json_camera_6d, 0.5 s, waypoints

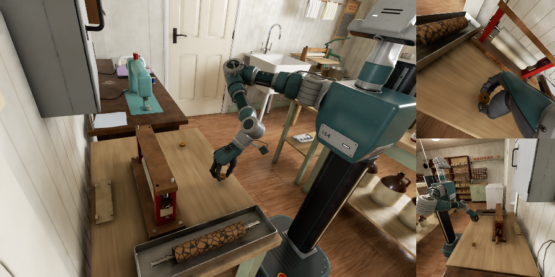R 57 147 817, -10 83 54, -90 15 -41, 22, tips 15 28 124, 24 64 125, 6 66 125, -9 40 59, -21 40 54. Base. Camera 1339, 10 -83 -55
{"arm": {"position": [0.057, 0.147, 0.817], "rotation": [0.420, 0.531, -0.736, -0.902, 0.152, -0.405], "gripper": 0.022, "thumb": [0.015, 0.028, 0.124], "index": [0.024, 0.064, 0.125], "middle": [0.006, 0.066, 0.125], "ring": [-0.009, 0.040, 0.059], "little": [-0.021, 0.040, 0.054]}, "base": [0.000, 0.000, 0.000]}

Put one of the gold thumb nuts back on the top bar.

{"arm": {"position": [0.021, 0.103, 0.733], "rotation": [0.432, 0.528, -0.732, -0.896, 0.160, -0.413], "gripper": 0.007, "thumb": [0.017, 0.045, 0.119], "index": [0.022, 0.054, 0.123], "middle": [0.005, 0.058, 0.122], "ring": [-0.010, 0.042, 0.057], "little": [-0.021, 0.042, 0.051]}, "base": [0.000, 0.000, 0.000]}
